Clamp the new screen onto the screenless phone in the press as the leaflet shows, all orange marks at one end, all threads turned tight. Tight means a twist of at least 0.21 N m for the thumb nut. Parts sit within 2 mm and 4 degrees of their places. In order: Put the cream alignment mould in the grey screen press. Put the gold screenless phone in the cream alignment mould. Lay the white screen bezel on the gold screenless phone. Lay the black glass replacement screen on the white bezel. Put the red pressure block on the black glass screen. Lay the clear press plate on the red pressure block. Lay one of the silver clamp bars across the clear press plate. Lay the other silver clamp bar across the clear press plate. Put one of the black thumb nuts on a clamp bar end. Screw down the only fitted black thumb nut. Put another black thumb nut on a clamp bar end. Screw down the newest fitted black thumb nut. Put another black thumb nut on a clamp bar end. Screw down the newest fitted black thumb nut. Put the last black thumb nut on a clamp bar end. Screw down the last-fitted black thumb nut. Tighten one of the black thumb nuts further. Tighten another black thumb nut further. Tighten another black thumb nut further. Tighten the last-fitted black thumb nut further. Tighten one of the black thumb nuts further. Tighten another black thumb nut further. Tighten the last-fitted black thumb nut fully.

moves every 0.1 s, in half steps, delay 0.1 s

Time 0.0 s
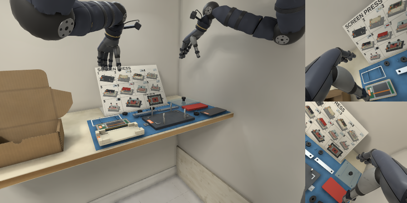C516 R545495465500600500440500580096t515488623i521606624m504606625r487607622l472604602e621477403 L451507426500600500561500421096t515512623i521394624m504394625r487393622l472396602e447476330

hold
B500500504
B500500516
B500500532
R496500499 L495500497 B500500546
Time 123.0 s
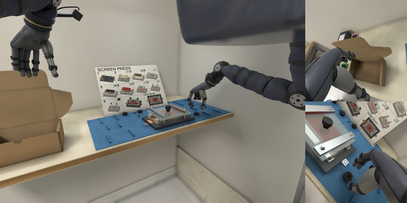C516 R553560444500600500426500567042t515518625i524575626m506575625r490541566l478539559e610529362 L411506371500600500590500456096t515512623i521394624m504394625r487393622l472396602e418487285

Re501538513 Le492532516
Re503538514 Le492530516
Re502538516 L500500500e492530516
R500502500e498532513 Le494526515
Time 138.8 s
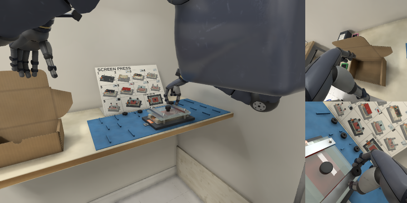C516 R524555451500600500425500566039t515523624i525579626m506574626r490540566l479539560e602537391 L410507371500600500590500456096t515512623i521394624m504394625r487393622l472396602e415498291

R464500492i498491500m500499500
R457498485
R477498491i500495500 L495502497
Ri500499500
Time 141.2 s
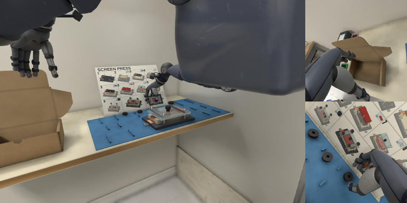C516 R493561472500600500425500567042t515518624i523575626m506575625r490540566l479539560e577523411 L411507371500600500590500456096t515512623i521394624m504394625r487393622l472396602e415498291

R502544497
R500532500
R498516499
hold
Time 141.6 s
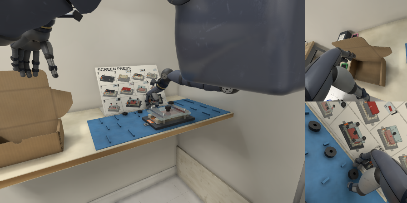C516 R494570472500600500426500567042t515518624i523575626m506575625r490540566l479539560e576524410 L411507371500600500590500456096t515512623i521394624m504394625r487393622l472396602e415498291

hold
hold
R502500501t500505500i500495500m500496500
Rt500506500i500494500m500495500
Rt500506500i500494500m500495500
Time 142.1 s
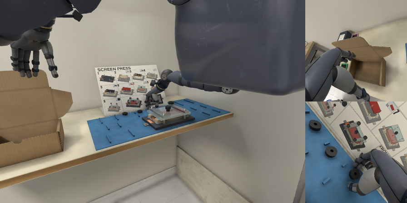C516 R494570472500600500425500567037t515521624i523573626m506573625r490540566l479539560e576524409 L411507371500600500590500456096t515512623i521394624m504394625r487393622l472396602e415498291

Rt500505500i500494500m500495500
Rt500504500i500494500m500495500
Rt500504500i500494500m500495500
Rt500501500i500498500m500495500
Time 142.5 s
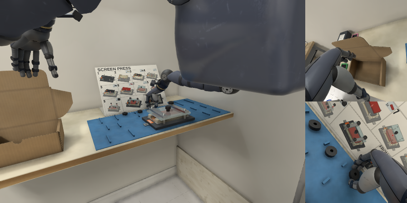C516 R493570472500600500425500567025t515526624i523566626m506567625r490540566l479539560e576524410 L411507371500600500590500456096t515512623i521394624m504394625r487393622l472396602e415498291

Ri500498500m500499500
Rt500506499i500496499m500498499r500500499l500500499
Rt501511497i500494498m500497498r500500497l500500498
Rt501510497i499495498l501500497
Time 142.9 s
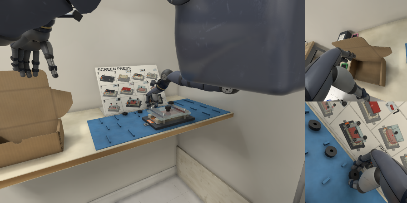C516 R493570472500600500425500567023t515526625i524564626m506565625r490540566l479539559e576524410 L411507371500600500590500456096t515512623i521394624m504394625r487393622l472396602e415498291

Rt501510498i499495499m500496499r500500497
Ri499494499m500495499r500500497l501501497
hold
Rr499500497l500500498
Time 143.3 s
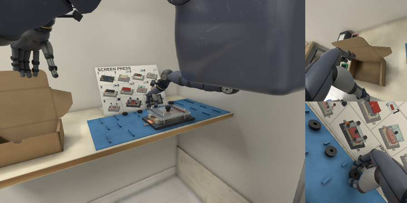C516 R494570472500600500425500567022t515527624i524563626m506565626r491540562l479539555e576524410 L411507371500600500590500456096t515512623i521394624m504394625r487393622l472396602e415498291

R501494498t501510497i499494498r499500497l500500498
R501466498t501511497l500500498
R502436494m500495498r500501497l500501498
R506416477
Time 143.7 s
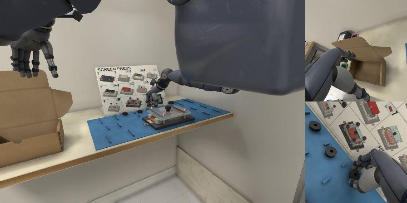C516 R494565472500600500425500567022t515527624i524563626m506565626r490540559l479540553e577524411 L411507371500600500590500456096t515512623i521394624m504394625r487393622l472396602e415498291

R510416456l500501499
R516434431t501512497i499493498m499494498r500501499l500501499
R520458410t501513497
R522482399r500501499l500501499
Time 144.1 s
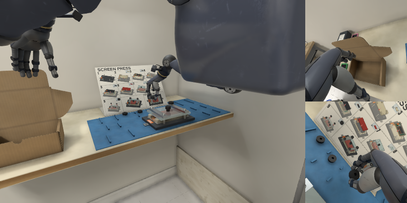C516 R496549460500600500426499567022t515527624i524563626m506565625r490541557l478541551e583526409 L411507371500600500590500456096t515512623i521394624m504394625r487393622l472396602e415498291

R523496395r500501499
R523500395
R523502395
R523502392
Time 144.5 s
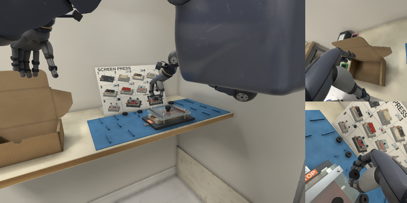C516 R501547438499600501426499567021t515527624i524563626m506565625r490542556l478542551e590533400 L411507371500600500590500456096t515512623i521394624m504394625r487393622l472396602e415498291

R522502396e525522464
R518502416
R513502434
R509502455
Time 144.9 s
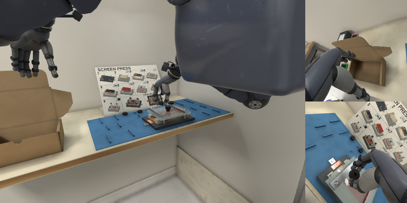C516 R506547418500600500426499567021t515527624i524563626m506565625r490542556l478542551e595537392 L411506371500600500590500456096t515512623i521394624m504394625r487393622l472396602e415498292

R506500470
R503500485
hold
R500500500
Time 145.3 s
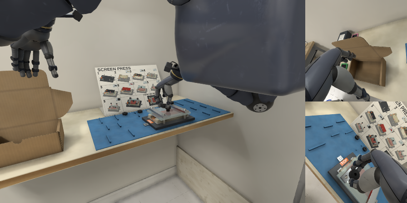C516 R507547412500600500426500567021t515527624i524563626m506565625r490542556l478542551e595538391 L411507371500600500590500456096t515512623i521394624m504394625r487393622l472396602e415498292

hold
R500502500
R499514497
R499524497
R499526497
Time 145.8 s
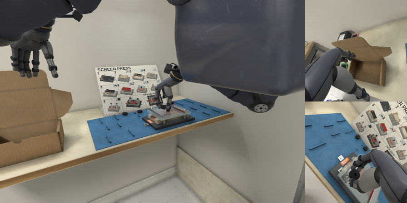C516 R507550412500600500426500567021t515527624i524563626m506565625r490542556l478542551e596539389 L411507371500600500590500456096t515512623i521394624m504394625r487393622l472396602e415498292

R501522498
R500514500
R500510500
R500508500
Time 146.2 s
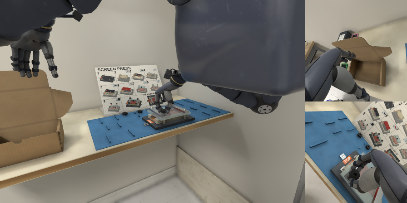C516 R507554412500600500425500567021t515527624i524563626m506565625r490542556l478542551e598539388 L411507371500600500590500456096t515512623i521394624m504394625r487393622l472396602e415498292

R502508501
hold
hold
R500502500498500499500
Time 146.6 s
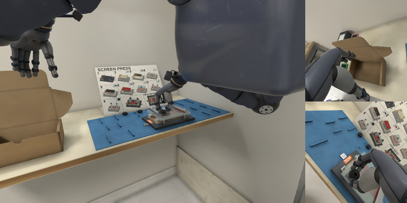C516 R507554412500600500425500567021t515527624i524563626m506565625r490542556l478542551e598539388 L411506371500600500590500456096t515512623i521394624m504394625r487393622l472396602e415498291

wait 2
Rt500509498i499495499m501496498
Rt500503499i500498499m500498499
Rt500499500i500501500m500501500
Rt500498500i500502500m499502500
Rt500497500i500503500m500503500
Rt500496500i500504500m500504500
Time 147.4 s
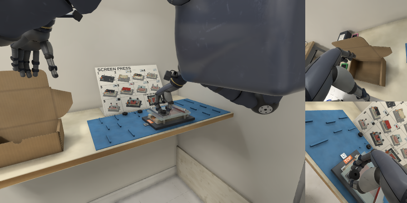C516 R507554412500600499425501567025t515525624i524565626m506567625r490542556l478542551e598539388 L411507371500600500590500456096t515512623i521394624m504394625r487393622l472396602e415498292

Rt500496500i500507500m500505500r500500503l500498504
Rt500498500r500499504l500499503
Ri499504500m500502500r500498507l501498506
Ri499501500m501500500r500500504l501500503
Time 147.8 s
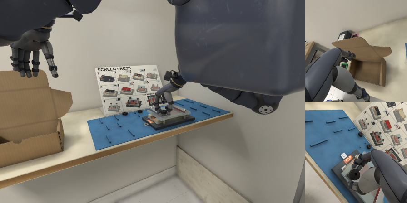C516 R507555412500600499425501567035t515522624i524571626m506572625r490542559l478540554e598539388 L411507371500600500590500456096t515512623i521394624m504394625r487393622l472396602e415498292

Rr500500504l500500503
Rl500500502
hold
Rr500500502
Rr500499501l500500501
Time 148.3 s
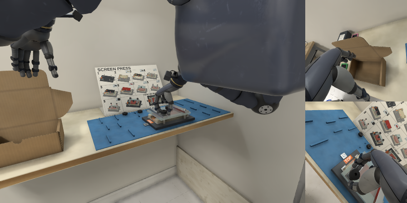C516 R507554412500600499425501567035t515521624i523572626m507572625r490541565l478540558e598539388 L411507371500600500590500456096t515512623i521394624m504394625r487393622l472396602e415498292

R498500499r500499501
R483500496
R470498487
R489498463l501499501
R518500449
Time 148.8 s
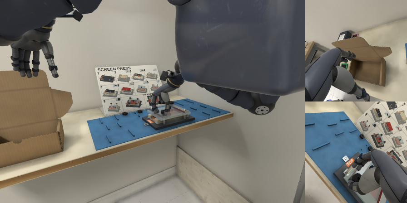C516 R503554408500600499425501567035t515521624i523572626m507572625r490540566l478539559e594540386 L410507371500600500590500456096t515512623i521394624m504394625r487393622l472396602e415498292

R533500486502500501500
R539500536
R550502558
R552502555m497491498
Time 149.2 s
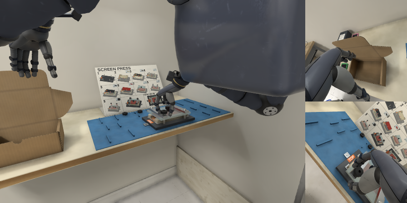C516 R510554410499600500425499566041t515521624i525578626m507577626r490540566l479539560e602539387 L410507370500600500590500456096t515512623i521394624m504394625r487393622l472396602e415498291

R510502550m498493498
R457500538i499492499m500499500 L506496499
R446498505i500498499 L498500496
R463500470 L494504498
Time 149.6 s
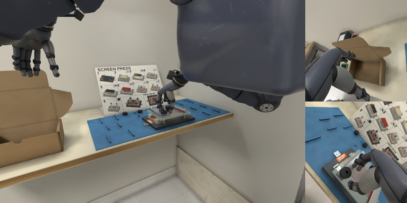C516 R507554417500600500425500567035t513521624i523571625m506571625r490540566l479539560e598538390 L411506371500600500590500456096t515512623i521394624m504394625r487393622l472396602e415498292

R465500462i500501500m500501500
R463498463t508504500e464506492
R490500450t509509500
R528502444t506510499
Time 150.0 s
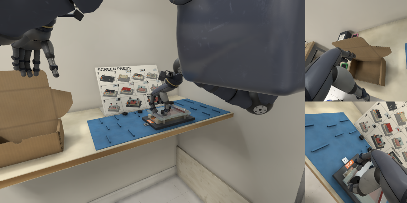C516 R502554408500600500425500567036t515520624i524572625m506572625r490540566l479539560e593540387 L411506371500600500590500456096t515512623i521394624m504394625r487393622l472396602e415498291

R545500484t501502500
R545498533t498499500
R552502555 L503498502
R552504555m498491498
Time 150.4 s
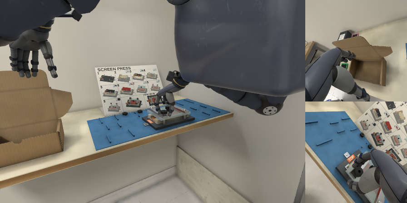C516 R510554410499600500425499566040t515522624i525578626m507577626r490540566l479539560e603539387 L410507370500600500590500456096t515512623i521394624m504394625r487393622l472396602e415498291

R510504550m499493498 L503498502
R456500540i499492499m500499500
R446498505i500498500
R463498470
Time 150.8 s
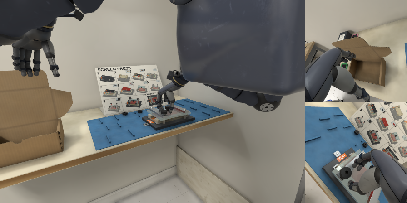C516 R507555417500600500425500567035t513521624i524571625m506571625r490540566l479539560e598538390 L411506371500600500590500456096t515512623i521394624m504394625r487393622l472396602e415498292

R466498460i500501500
R463498463t508504500 L502498497
R490500450t510509500
R527502443t506509500e531508475
